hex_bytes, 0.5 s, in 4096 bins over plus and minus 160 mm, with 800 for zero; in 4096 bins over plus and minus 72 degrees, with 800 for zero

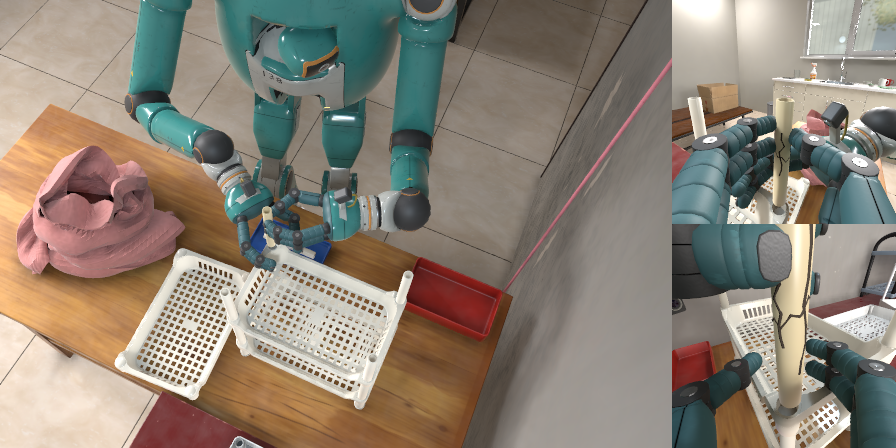R -68 997 468, 56 23 -80, -81 -4 -58, 40, tips 0 -29 145, 12 28 147, -12 28 147. L -81 914 493, -100 0 -10, -10 0 100, 9, tips 0 12 144, 12 -14 147, -12 -13 146. Base. Camera 1222, 2 88 47, 100 -3 0

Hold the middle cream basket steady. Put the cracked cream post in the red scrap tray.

91F7FE70B800800800AEB8008008008008008008008008008F77FC807800800800FFF8008A989980076F864800770864800800800
